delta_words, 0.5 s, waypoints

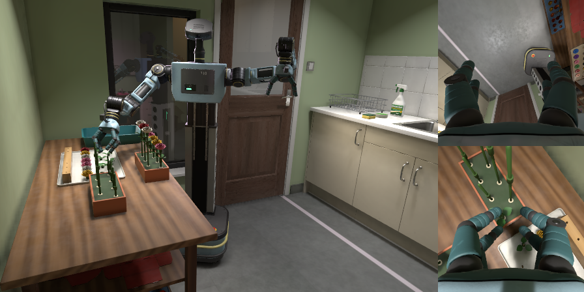R -487 405 1246, -7 79 -61, -99 0 11, 28, tips 19 -22 131, 19 22 131, -19 22 131, -19 -22 131. L 307 161 1454, 0 100 0, -100 0 8, 112, tips 19 66 131, 19 -66 131, -19 -66 131, -19 66 131. Base. Camera 578, 1 29 96, 100 -3 0

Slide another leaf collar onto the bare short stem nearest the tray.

R left 42 down 97 away 52 tipnear 12 ccw 1 tipleft 1 open 1i500500500m500500500r500500500 L left 1 up 1 away 1 tipaway 0 B500500500
